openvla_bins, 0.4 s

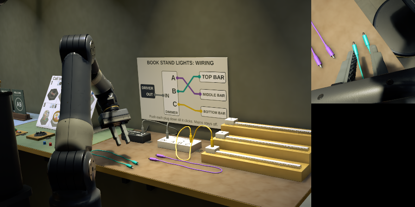R -122 141 1403, 37 87 -34, -85 16 -50, 26. Base. Camera 497, -7 -98 -20

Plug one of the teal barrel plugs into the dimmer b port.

124 148 129 104 117 110 61 128 128 128
